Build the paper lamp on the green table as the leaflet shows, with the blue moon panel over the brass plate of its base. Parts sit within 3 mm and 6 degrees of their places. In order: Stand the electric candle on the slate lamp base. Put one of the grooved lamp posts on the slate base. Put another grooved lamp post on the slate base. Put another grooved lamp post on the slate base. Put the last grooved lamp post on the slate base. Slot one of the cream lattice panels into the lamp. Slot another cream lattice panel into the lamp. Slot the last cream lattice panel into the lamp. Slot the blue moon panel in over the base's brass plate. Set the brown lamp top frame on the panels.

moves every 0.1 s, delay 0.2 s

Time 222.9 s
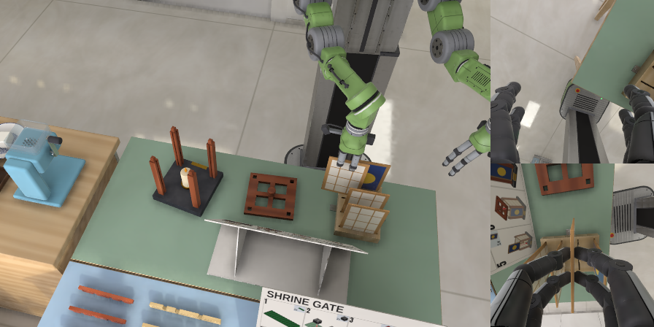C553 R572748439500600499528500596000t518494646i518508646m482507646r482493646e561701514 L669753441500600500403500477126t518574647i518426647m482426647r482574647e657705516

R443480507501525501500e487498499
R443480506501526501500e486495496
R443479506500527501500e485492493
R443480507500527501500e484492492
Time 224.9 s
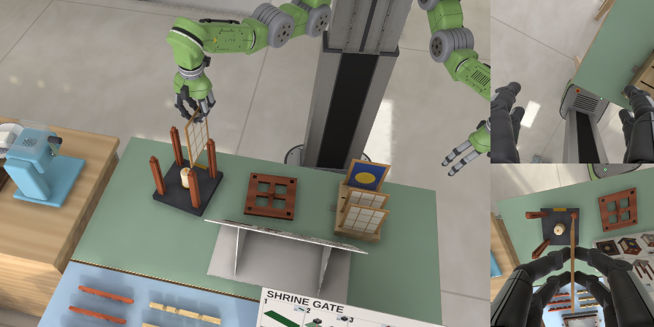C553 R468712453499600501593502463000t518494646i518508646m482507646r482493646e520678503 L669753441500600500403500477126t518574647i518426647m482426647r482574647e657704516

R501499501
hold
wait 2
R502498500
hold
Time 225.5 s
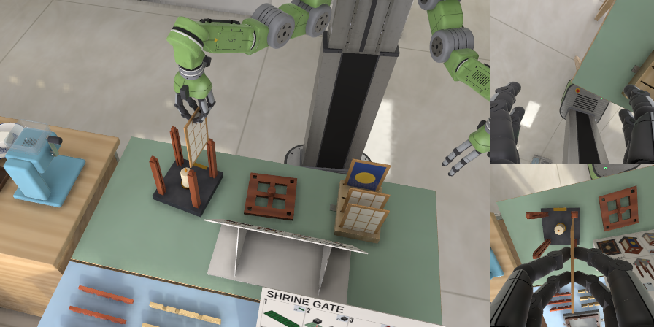C553 R468712452498600501592502462000t518494646i518508646m482507646r482493646e520678503 L669753441500600500403500477126t518574647i518426647m482426647r482574647e657704516

hold
hold
R502500502
R502502502
R502505502e501502501
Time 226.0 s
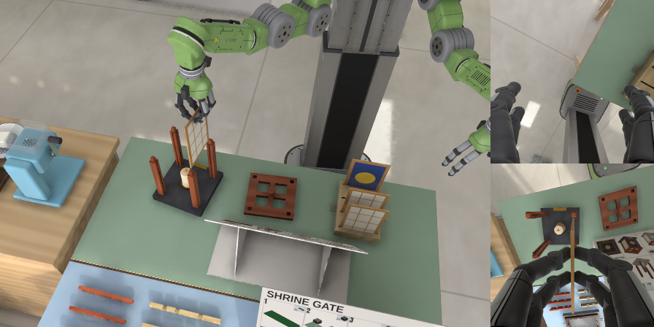C553 R468712452498600501592502462000t518494646i518508646m482507646r482493646e520678503 L669753441500600500403500477126t518574647i518426647m482426647r482574647e657704516

R502507502e501502501
R502508501e501504501
R502509501e500505501
R501508501e501504501
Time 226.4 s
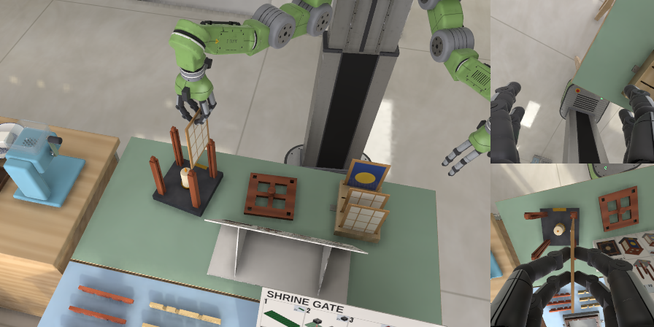C553 R469715453498600501592502462000t518494646i518508646m482507646r482493646e521679503 L669752441500600500403500477126t518574647i518426647m482426647r482574647e657704516

R501508501e501504501
R501507502e501503501
R501504502
R501501501
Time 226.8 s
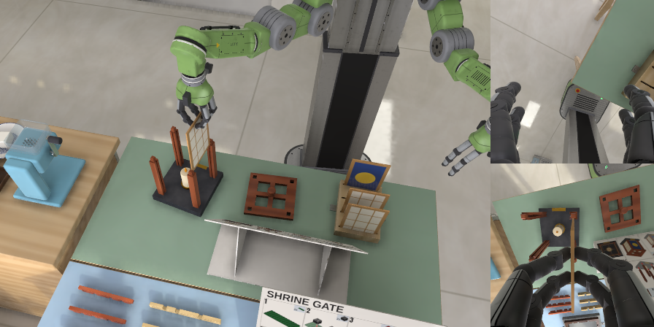C553 R469718452498600501592502462000t518494646i518508646m482507646r482493646e521681504 L669753441500600500403500477126t518574647i518426647m482426647r482574647e657704516

hold
hold
hold
R501503501
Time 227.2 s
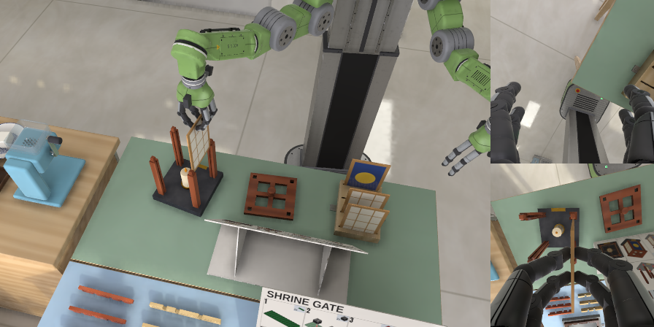C553 R469720452498600501592502462000t518494646i518508646m482507646r482493646e522681504 L669753441500600500403500477126t518574647i518426647m482426647r482574647e657704516

R501510501e500505501
R501521502500499500500e502509502
R501530502e503516503 Le500500499
R501537502
R501539501
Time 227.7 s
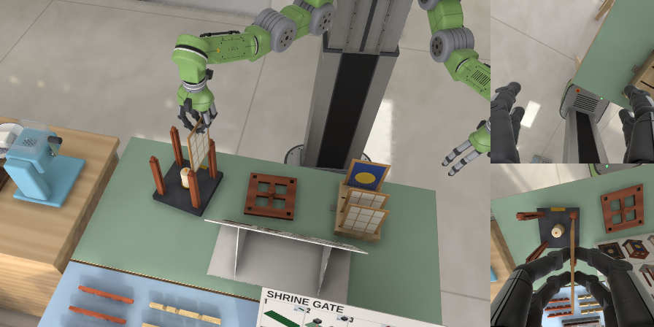C553 R469725452498600501593502463000t518494646i518508646m482507646r482493646e522684505 L669752441500600499403500477126t518574647i518426647m482426647r482574647e657704516

R501541501
R501541501
R502540501
R501538501
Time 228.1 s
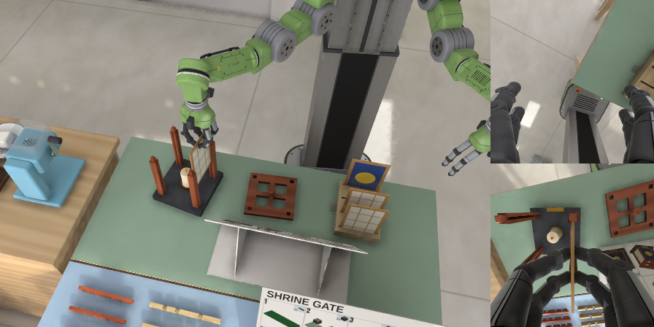C553 R468742453498600501593502463000t518494646i518508646m482507646r482493646e523694506 L669752441500600500403500477126t518574647i518426647m482426647r482574647e657704516

R501531501
R501523502t500512494i500481490r500518491
R501513502
R501506501
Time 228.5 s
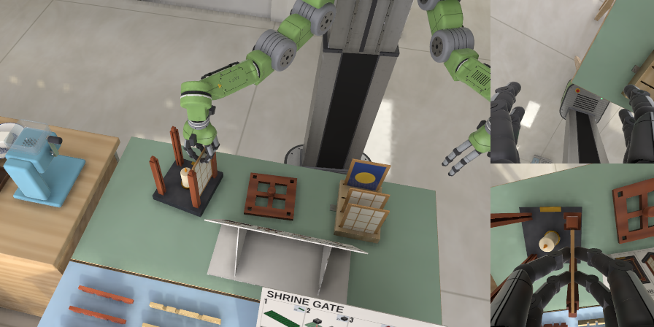C553 R469759453498600501593502463000t518494646i518508646m482507646r482493646e524702507 L669752441500600500403500477126t518574647i518426647m482426647r482574647e657704516

hold
hold
R501501501
hold
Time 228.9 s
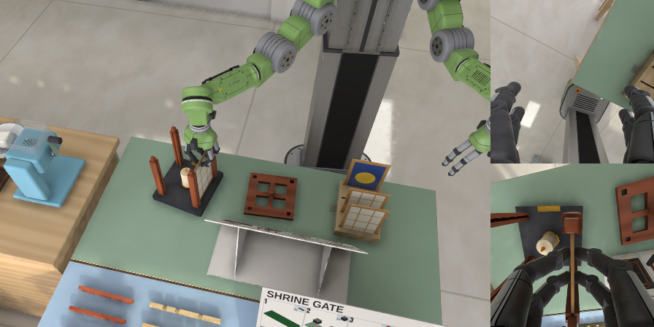C553 R469762453498600501593502463000t518494646i518508646m482507646r482493646e524704507 L669752441500600499403500477126t518574647i518426647m482426647r482574647e657704516

Rt500509496i500486493m500485493r500514493
Rt500503499i500495498m500495498r500505498
Rt500499500i500501500m500501500r500499500
Rt500499500i500501500m500501500r500499500
Rt500498500i500502500m500502500r500498500
Rt500498500i500502500m500502500r500498500
Rt500494500i500506500m500506500r500494500
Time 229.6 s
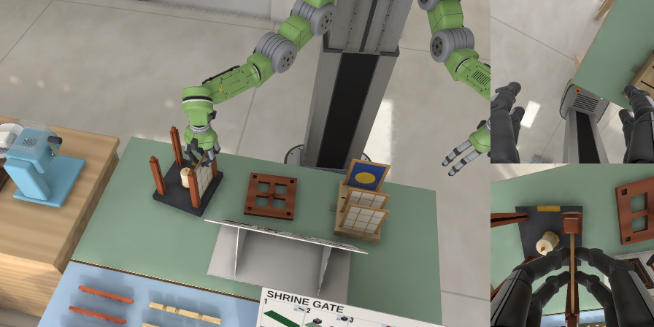C553 R469763453498600501593502463002t518492647i518510646m482509647r482491647e524704507 L669753441500600500403500477126t518574647i518426647m482426647r482574647e657704516

Rt500493500i500506500r500494500
Ri500504500
hold
Rm500501500
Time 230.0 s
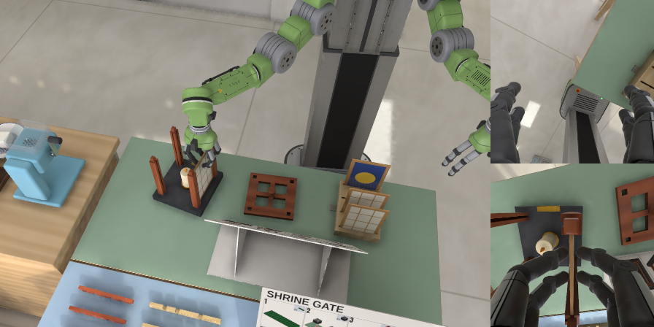C553 R469763453498600501593502463014t518486647i518515646m482514647r482486646e524704507 L669752441500600500403500477126t518574647i518426647m482426647r482574647e657704516

hold
hold
R501494501
R501488501
R504481500500499500500
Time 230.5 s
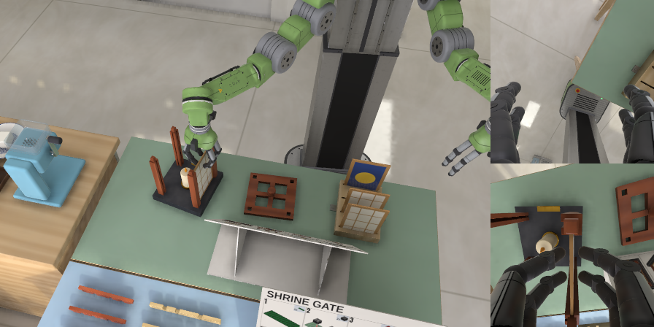C553 R469763453498600501593502463016t518484647i518516646m482516647r482484646e524704507 L669753441500600500403500477126t518574647i518426647m482426647r482574647e657704516

R509476498500497500500
R518475495500494500500
R529477491500490499500
R541485487501485499500
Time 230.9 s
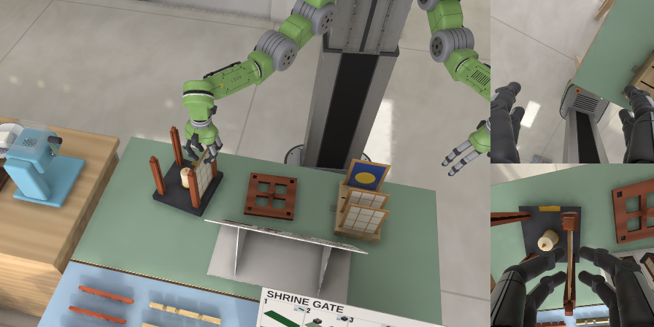C553 R470755452498600500594502465016t518484647i518516646m482516647r482484646e525702507 L669752441500600500403500477126t518574647i518426647m482426647r482574647e657704516

R551494483501480499500
R558500481501477499500
R561502481500476499500
R560503481500476499500
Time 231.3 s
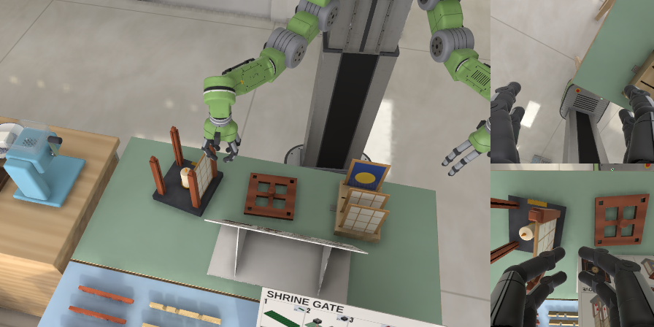C553 R490749445498600501600502490016t518484647i518516646m482516647r482484646e536701508 L669753441500600500403500477126t518574647i518426647m482426647r482574647e657704516

R560504480500475499500
R560504480500475499500
R560504481500476499500
R560504481500476498500
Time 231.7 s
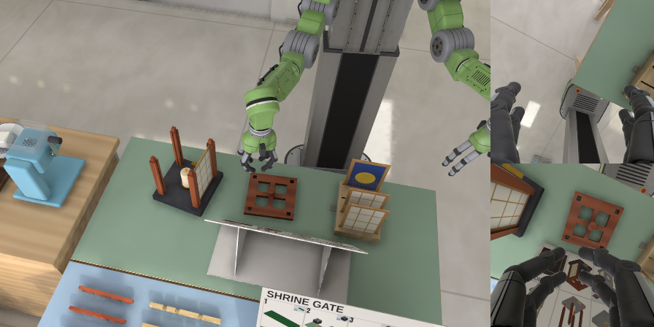C553 R517751436498600500596502528016t518484647i518516646m482516647r482484646e545702507 L669753441500600500403500477126t518574647i518426647m482426647r482574647e657704516

R560504481500475498500
R560503480500475499500
R560503480500475499500e518493483
R560502480500475499500
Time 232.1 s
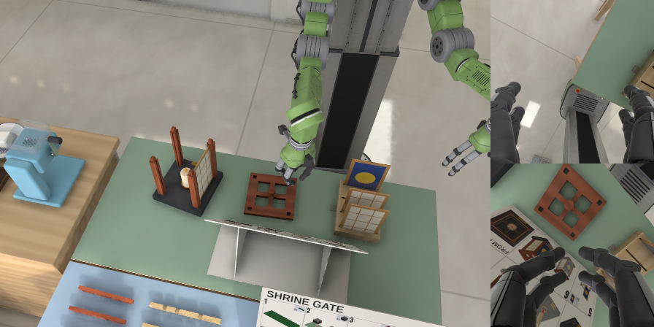C553 R540752429499600501582501557016t518484647i518516646m482516647r482484646e551702504 L669753441500600500403500477126t518574647i518426647m482426647r482574647e657704516

R559503481499476499500
R557504481499476498500
R553505482499477498500
R544505486499480499500
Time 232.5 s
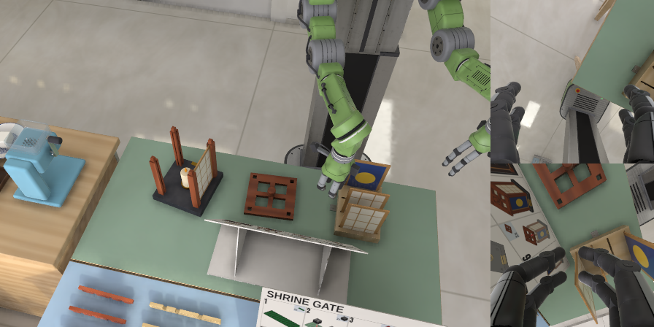C553 R566754420498600501555500583016t518484647i518516646m482516647r482484646e560699496 L669753441500600500403500477126t518574647i518426647m482426647r482574647e657704516

R532505490499484499500
R520504493499489499500
R509504497499494499500
R503502500499497499500
